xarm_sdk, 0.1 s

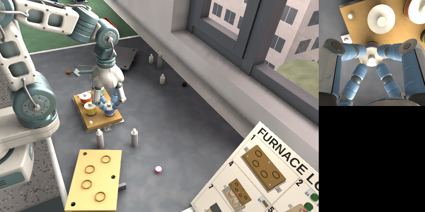R 456 16 75, -1 0 -100, 86 50 0, 32, tips 0 -26 157, 26 0 157, 0 25 157, -26 0 157. Base. Camera 245 -673 667, 40 65 -64, 88 -48 6
arm.set_servo_cartesian([456.4, 16.4, 75.2, -179.8, -0.3, 120.3])
arm.set_gripper_position(169)
arm.move_thumb(0.0, -26.1, 157.0)
arm.move_index(25.7, 0.0, 156.8)
arm.move_middle(0.0, 24.8, 156.7)
arm.move_ring(-25.7, 0.0, 157.0)
base.move(0.0, 0.0, 0.0)

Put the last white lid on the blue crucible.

arm.set_servo_cartesian([456.5, 16.4, 75.0, -179.8, -0.3, 120.3])
arm.set_gripper_position(219)
arm.move_thumb(0.0, -30.0, 157.4)
arm.move_index(30.0, 0.0, 156.8)
arm.move_middle(0.0, 30.4, 157.5)
arm.move_ring(-29.6, 0.0, 157.1)
